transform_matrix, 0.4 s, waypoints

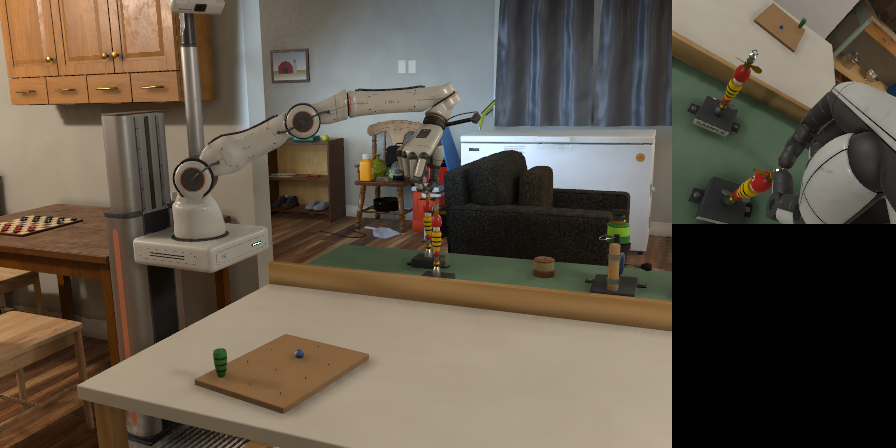R 694 231 211, 0 0 -100, -16 -99 1, 0, tips 24 53 155, 26 79 158, 9 64 89, -14 61 79, -31 59 72. Base. Camera 1369 -1549 535, -47 86 -21, 88 47 -3
matrix: 0.987 -0.160 -0.005 0.694 -0.160 -0.987 -0.005 0.231 -0.004 0.005 -1.000 0.211; gripper: 0.000; thumb: 0.024 0.053 0.155; index: 0.026 0.079 0.158; middle: 0.009 0.064 0.089; ring: -0.014 0.061 0.079; little: -0.031 0.059 0.072
base: 0.000 0.000 0.000

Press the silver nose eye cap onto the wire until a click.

matrix: 0.995 -0.101 -0.007 0.680 -0.101 -0.995 -0.007 0.233 -0.007 0.007 -1.000 0.240; gripper: 0.007; thumb: 0.024 0.044 0.155; index: 0.024 0.089 0.157; middle: 0.009 0.062 0.097; ring: -0.014 0.059 0.084; little: -0.031 0.057 0.076
